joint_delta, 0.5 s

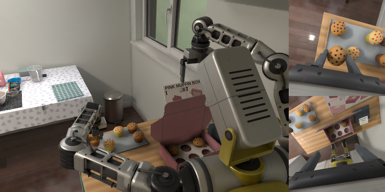R joints 147 -1 -130 50 -25 105 -141, 440 -36 1327, 0 0 -100, 0 -100 0, 110. L joints 96 56 -102 74 87 -70 30, 569 401 989, 27 5 -96, 19 -98 0, 56. Torso joints 446. Base. Camera -343 373 1711, 85 -21 -48, -23 -97 0

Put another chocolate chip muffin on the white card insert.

R501503499512500491502500 L531509497752441449744496 T504 B500500500
